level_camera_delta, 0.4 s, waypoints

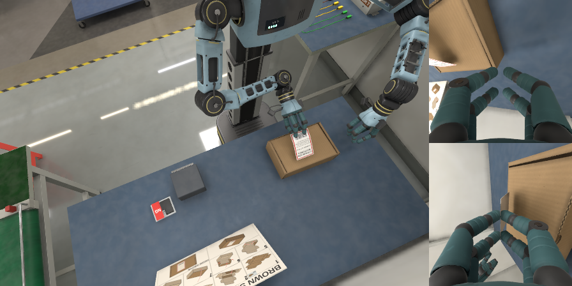R 277 852 402, 31 42 -85, -15 91 39, 0, tips 19 -6 131, 19 6 130, -19 6 130, -19 -6 130. L 489 855 379, -27 91 -31, 96 29 2, 7, tips 19 12 131, 19 -11 131, -19 -11 131, -19 12 131. Base. Camera 1811, -6 92 40, 100 7 0

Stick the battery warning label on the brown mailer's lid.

R502509487501500501500t500505498i500492496m500493497r500508496 L432499481503569474493t500492500i500506500m500507500r500494500
